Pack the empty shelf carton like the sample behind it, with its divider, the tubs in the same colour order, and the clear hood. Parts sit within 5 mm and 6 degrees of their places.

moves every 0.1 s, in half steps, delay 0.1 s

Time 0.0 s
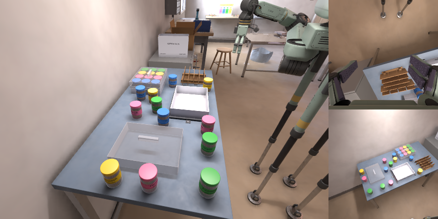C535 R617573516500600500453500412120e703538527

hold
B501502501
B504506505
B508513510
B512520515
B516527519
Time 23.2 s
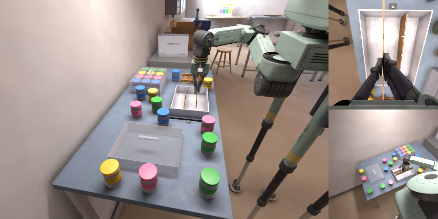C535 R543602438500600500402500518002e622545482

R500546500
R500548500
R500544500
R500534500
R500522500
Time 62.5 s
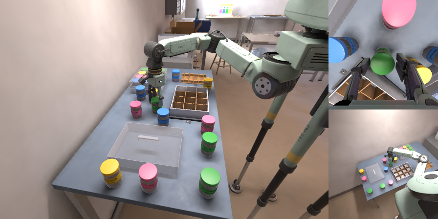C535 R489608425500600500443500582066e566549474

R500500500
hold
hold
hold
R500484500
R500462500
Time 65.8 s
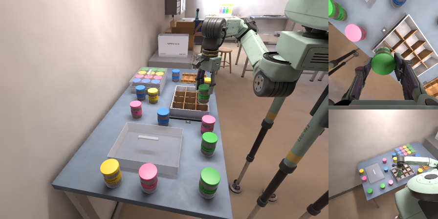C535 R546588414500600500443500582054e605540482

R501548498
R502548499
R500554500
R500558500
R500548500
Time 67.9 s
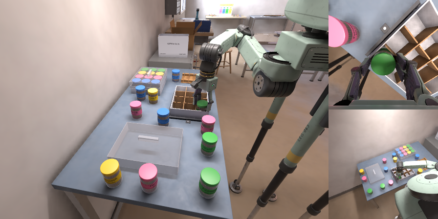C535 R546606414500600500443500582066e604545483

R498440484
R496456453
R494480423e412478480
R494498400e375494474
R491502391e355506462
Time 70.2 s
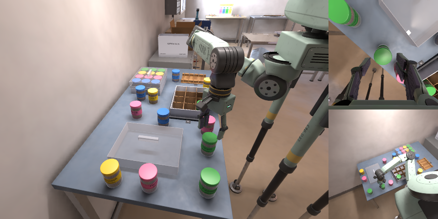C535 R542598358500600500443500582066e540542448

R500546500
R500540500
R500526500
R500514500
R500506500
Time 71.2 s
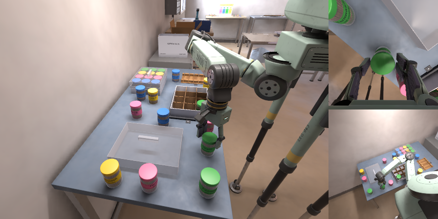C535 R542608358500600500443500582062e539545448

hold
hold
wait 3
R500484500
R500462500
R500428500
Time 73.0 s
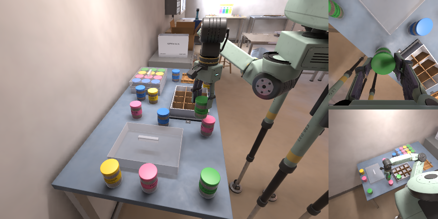C535 R536583388500600499443501582054e567545473

R477502614e608496546
R483502598e587498531
R486502578e571490518
R490502555e550488509
R493502535
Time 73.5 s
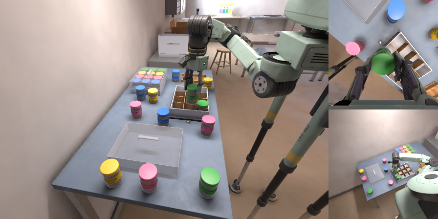C535 R531583414500600499443501582054e589544481

R495500520
R497500511
hold
hold
hold
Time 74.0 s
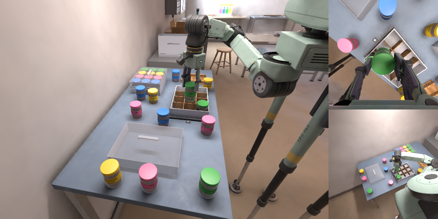C535 R531583417500600500443500582054e591544481

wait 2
R501516498
R501532498
R502544499
R502546499
R502548499
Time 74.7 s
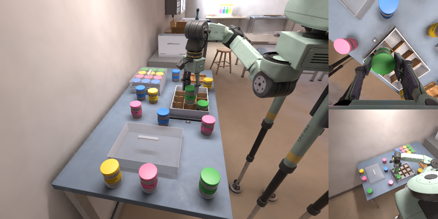C535 R531590417500600500443500582054e591548483

R500548500
R500554500
R500558500
R500546500
R500532500
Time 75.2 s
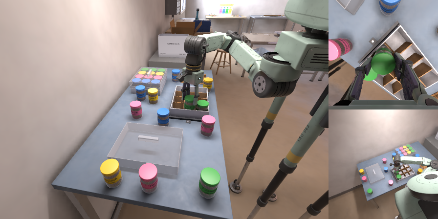C535 R531604417500600500443500582054e591554484

R502518499
R500508500
hold
hold
R500502500500500500512
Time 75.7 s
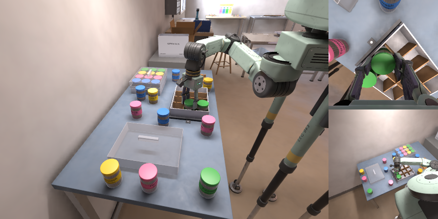C535 R531607417500600500443500582054e591555484

hold
hold
hold
hold
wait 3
R500482500
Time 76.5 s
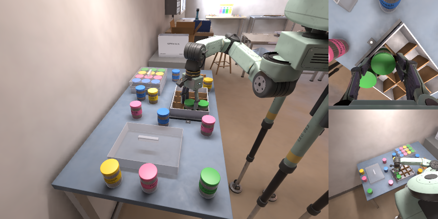C535 R531608417500600500443500582066e591555484

R499464498
R499444490
R500440477
R500458446
R501482413
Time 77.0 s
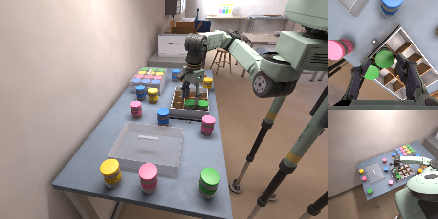C535 R531596414500600500443500582066e587548482

R502500392
R503502387
R504502385e403468439
R503502381e389494433
R501502382e391498424
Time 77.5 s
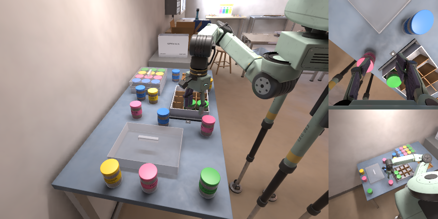C535 R532596386500600501443500582066e562539467

R501502380e390506414
R503500381e398510405
R504502383e411506400
R502502385e418516394
R501502382e426514387
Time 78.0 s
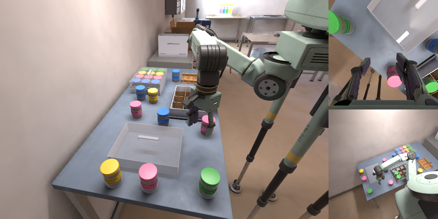C535 R532596355500600501443500582066e536540442

R501502382e443504387
R502502385
R502500400
R502500415
R501500442
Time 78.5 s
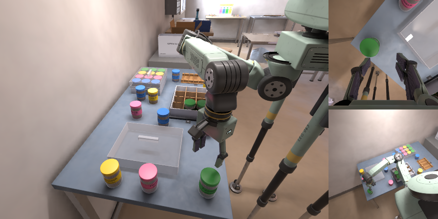C535 R533596327501600501443500582066e526539414

R500500461
R499500482
R498500492
R499500498
hold
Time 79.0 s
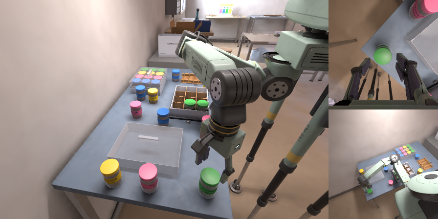C535 R533596319500600500443500582066e525539409

hold
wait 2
R500514500
R499528498
R499542498
R500548500
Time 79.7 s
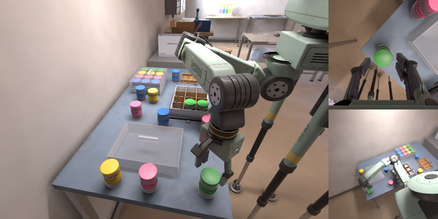C535 R533601319500600500443500582066e524541409

R502540499
R500528500
R500514500
hold
hold
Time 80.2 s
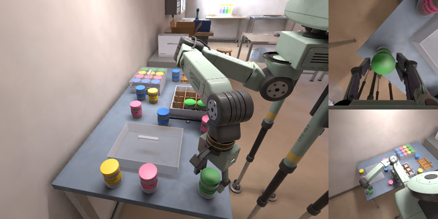C535 R533608319500600500443500582066e523544409

R500500500500500500486
hold
hold
hold
hold
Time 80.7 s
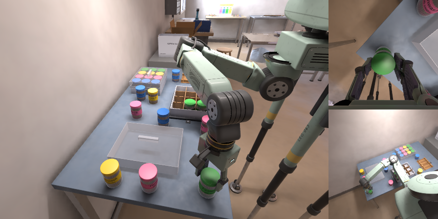C535 R533608319500600500443500582054e523544409

hold
R500484500
R500464500
R500432500
R500410500e510472499
R498402507e502494499
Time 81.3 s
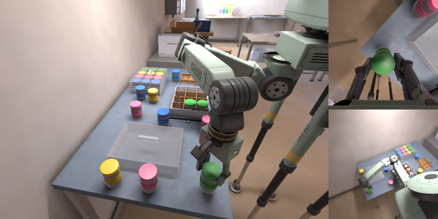C535 R533596319500600500443500582054e525539409

R496412518e502500508
R492442548e508498537
R486470578e515500571
R481490600e521506596
R481500607e532504603
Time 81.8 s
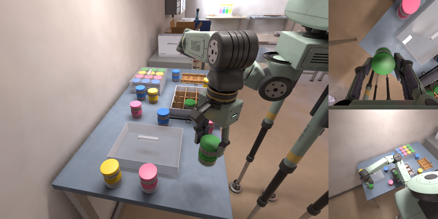C535 R531582333500600499443500582054e528539422

R480502611
R482502610
R481502613
R480502611e554520595
R478502611e566510590
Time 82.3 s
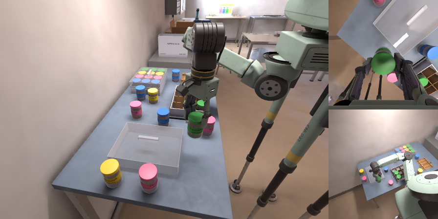C535 R526583362500600499443501582054e540544449

R480502609e579492585
R480502611e581498580
R480502611e583496569
R481502609e583498561
R480502611e580500553
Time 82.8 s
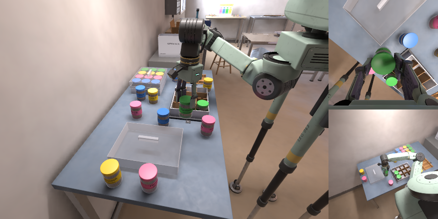C535 R521583391500600499443501582054e561544469

R481502607e582492544
R480502603e574496536
R483500591
R488500572
R491500550e528502511
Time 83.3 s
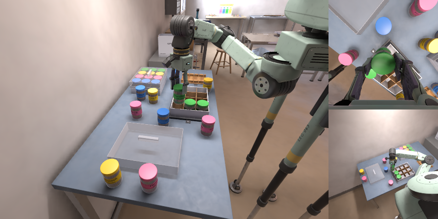C535 R516584415500600499443501582054e577546478

R494500533e524486504
R496500518e518480499
R498500509e514480498
R499500502
hold
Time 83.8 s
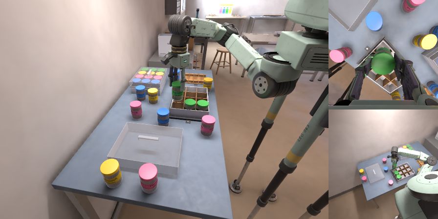C535 R515584420500600500443500582054e582542478

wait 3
R502516499
R504532499
R504544499
R504546499
R502548499
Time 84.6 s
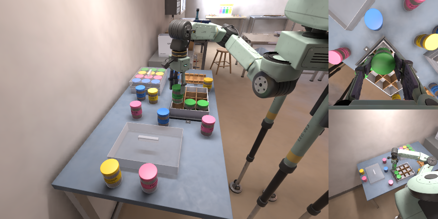C535 R516590420500600500443500582054e582546480

R500550500
R498552501
R500556500
R502546499
R500534500
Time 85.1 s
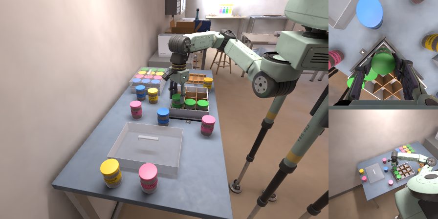C535 R516604420500600500443500582054e582552481

R500518500
R500508500
hold
hold
R500502500500500500512
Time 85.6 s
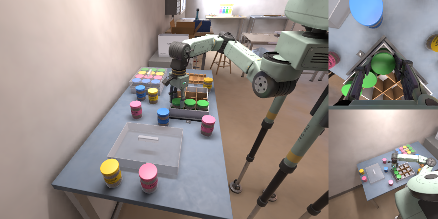C535 R516607420500600500443500582054e582553482

hold
hold
hold
hold
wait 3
R500482500
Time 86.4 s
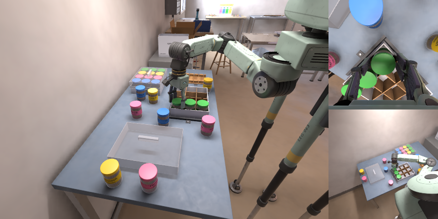C535 R516607420500600500443500582066e582553482

R499464498
R496444493
R489440480
R469458454
R454484428
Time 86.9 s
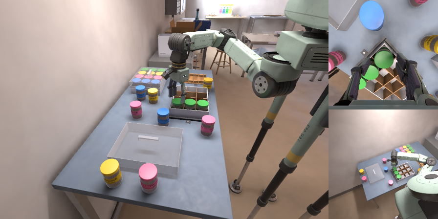C535 R514596417500600500443500582066e577546478

R443498410
R439502404
R438502401
R436502401
R436502401
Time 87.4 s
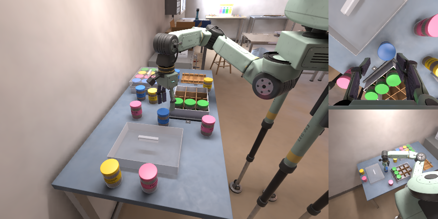C535 R499596393501600500443500582066e552542462

R436502401
R438502401
R436502401
R437502403
R437502403
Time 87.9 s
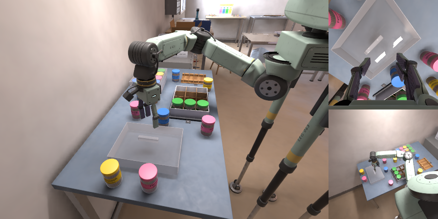C535 R483596367501600500443500582066e533542438

R436502401
R436502401
R436502401
R437502405
R445504417
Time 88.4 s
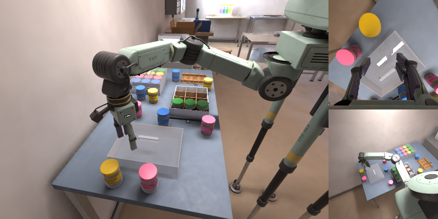C535 R466596342501600500443501582066e522546407

R455504431
R467502453
R478500471
R486502485
hold
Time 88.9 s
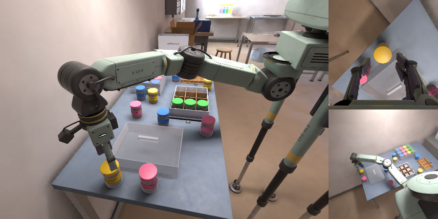C535 R457596328501600500443500582066e522548389

R498502499
hold
hold
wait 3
R501512502
R501528502
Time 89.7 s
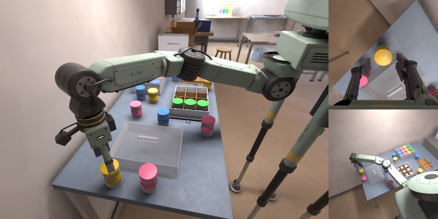C535 R457597327500600500443500582066e521549389

R501542504
R502546501
R502538499
R500526500
R498514501
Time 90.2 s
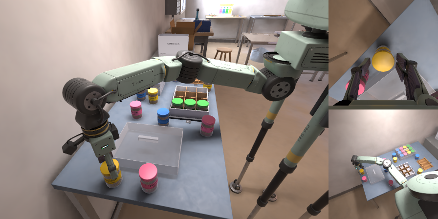C535 R457606327500600500443500582066e520553392

hold
R500502500
R500500500500500500486
hold
R500500500
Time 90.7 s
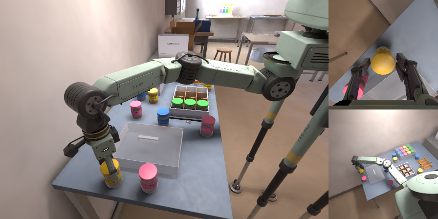C535 R457608328500600500443500582065e520553392

hold
hold
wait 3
R500486500
R500464500
R500432500
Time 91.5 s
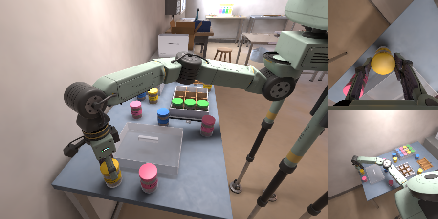C535 R457606328500600500443500582054e520552392

R502408499
R505402505
R512410513
R531440537
R551468559
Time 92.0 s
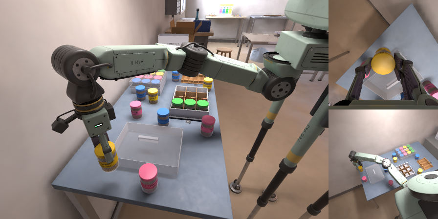C535 R459584329500600500443500582054e523542393

R566490576
R573498580
R575502586
R575502586
R574502584
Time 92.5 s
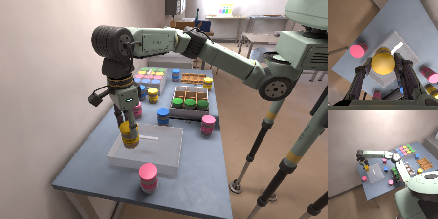C535 R476582349499600500443499582054e530536424

R576502583
R577502585e551500596
R577502585
R575504586
R577504585
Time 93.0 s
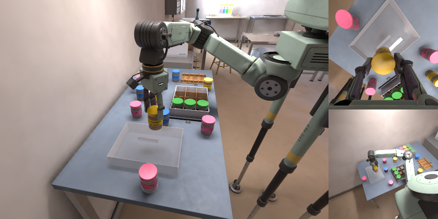C535 R497582373499600500443500582054e544535449

R577502585
R577502585
R575502586
R575502586
R575502586
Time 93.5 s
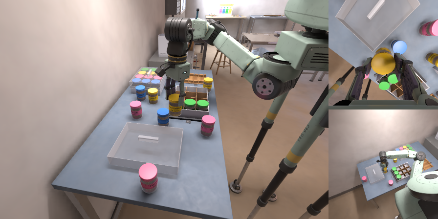C535 R515583392499600500443500582054e566538469

R576502583
R577502585
R574502584e613522544
R574502584e625512533
R571502580e634500520
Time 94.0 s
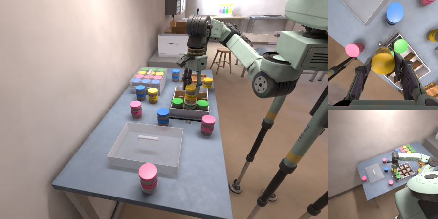C535 R534583414499600500443500582054e594544482

R562502568e622496509
R550500555e594504504
R535500538e562506500
R521500523e543498497
R512502513e531486492
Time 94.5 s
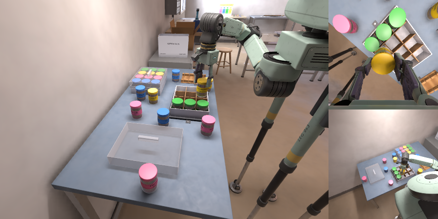C535 R548583429500600500443500582054e617545483

R506500507e520480490
hold
hold
hold
hold
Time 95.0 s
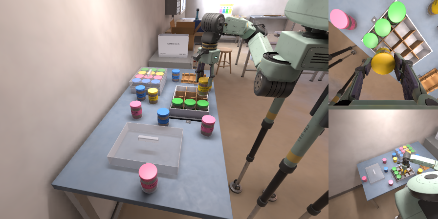C535 R548583430500600500443500582054e619542482

hold
R499516498
R501532498
R501544498
R501546498
R501548498
